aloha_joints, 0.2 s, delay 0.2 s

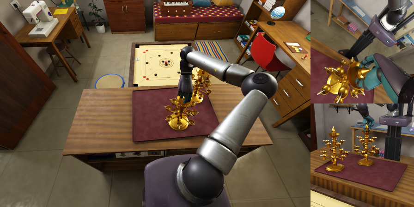R joints 45 71 73 78 133 -109 35, 488 -78 1088, 1 1 -100, -99 11 -1, 36, tips 15 21 124, 24 72 125, 6 73 125, -10 40 66, -21 39 59. Torso joints 841. Base. Head -6 54. Camera 16 145 1717, 58 -6 -82, -10 -100 0
[0.787, 1.247, 1.276, 1.357, 2.319, -1.896, 0.606, 0.38, 0.015, 0.021, 0.124, 0.024, 0.072, 0.125, 0.006, 0.073, 0.125, -0.010, 0.040, 0.066, -0.021, 0.039, 0.059, 0.841, 0.000, 0.000, 0.000, -0.099, 0.951]

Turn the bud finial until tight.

[0.637, 0.976, 1.045, 1.608, 2.070, -1.739, -0.229, 0.38, 0.015, 0.021, 0.124, 0.024, 0.072, 0.125, 0.006, 0.073, 0.125, -0.010, 0.040, 0.066, -0.021, 0.039, 0.060, 0.841, 0.000, 0.000, 0.000, -0.099, 0.950]
